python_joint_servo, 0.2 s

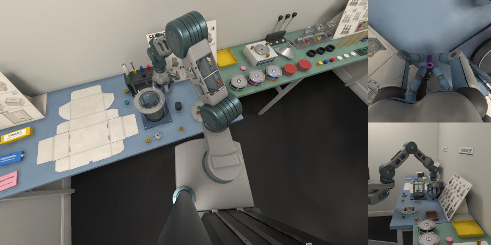R joints -5 -31 40 99 0 41 -76, 560 253 41, 0 0 -100, -37 93 0, 29, tips 0 -24 157, 24 0 157, 0 24 157, -24 0 157. Torso joints 588. Base. Camera -1 160 756, 40 -2 -92, -6 -100 0
arm.servo_j([-0.083, -0.537, 0.705, 1.727, -0.001, 0.712, -1.328])
arm.gripper.move(0.029)
arm.move_thumb(0.000, -0.024, 0.157)
arm.move_index(0.024, 0.000, 0.157)
arm.move_middle(0.000, 0.024, 0.157)
arm.move_ring(-0.024, 0.000, 0.157)
torso.move(0.588)
base.move(0.000, 0.000, 0.000)

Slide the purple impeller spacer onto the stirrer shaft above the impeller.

arm.gripper.move(0.021)
arm.move_thumb(0.000, -0.019, 0.157)
arm.move_index(0.020, 0.000, 0.157)
arm.move_middle(0.000, 0.020, 0.157)
arm.move_ring(-0.020, 0.000, 0.157)
